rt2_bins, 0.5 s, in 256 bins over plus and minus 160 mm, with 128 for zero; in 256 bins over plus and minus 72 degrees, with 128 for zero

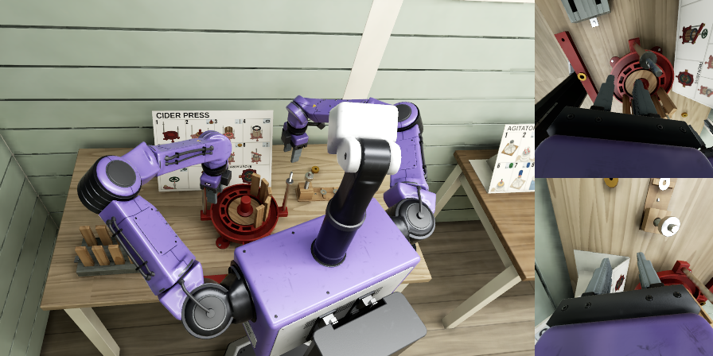R 580 -259 163, 0 0 -100, -100 0 0, 45. L 462 78 238, 1 -1 -100, 73 -68 1, 34. Base. Camera -198 320 1198, 53 -34 -78, -43 -90 9

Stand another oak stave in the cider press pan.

0 128 128 128 128 128 128 132 119 218 113 128 127 144 163 128 128 128
